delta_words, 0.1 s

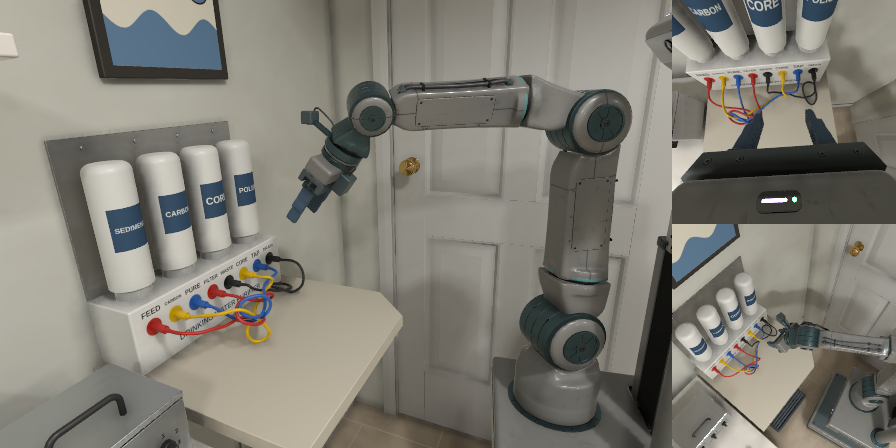R -71 194 732, -55 78 29, 46 0 89, 60. Base. Camera 424, -2 29 96, 100 6 0

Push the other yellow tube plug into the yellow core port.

done
